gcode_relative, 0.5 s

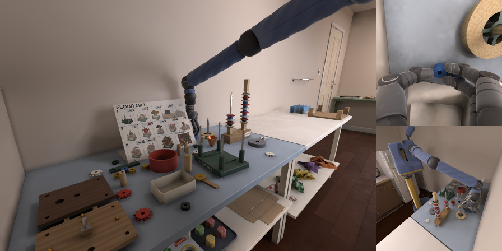R 377 -1079 14, 5 11 -99, -61 79 6, 19, tips 0 -22 158, 15 20 160, -15 17 159. Base. Camera 608 9 376, -19 -95 -25, -98 20 -1

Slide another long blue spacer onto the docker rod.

G91 G1 X-2.5 Y0.8 Z55.5 A0.0 B0.1 C-1.0 S3.9
